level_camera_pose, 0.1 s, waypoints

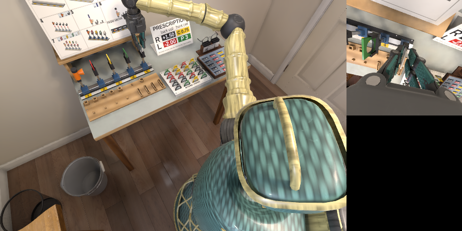R -187 651 835, -1 100 -1, 87 1 50, 16. Base. Camera 817, -1 86 51, 100 1 0
R453663459499600499587501550016 B500500500

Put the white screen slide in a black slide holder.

R453659458500600499587500549016 B501500500
